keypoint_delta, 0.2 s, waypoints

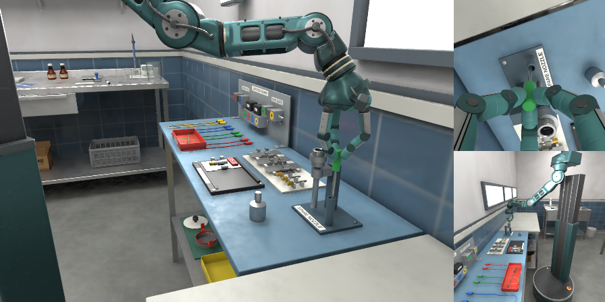R 229 226 654, 0 100 0, -86 0 51, 9, tips 0 -13 152, 10 6 152, -12 7 152. Base. Camera 406, 0 32 95, 100 0 0

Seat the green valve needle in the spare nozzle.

R500462500504501497496501502t500520488i475485482m525485482 B500500500
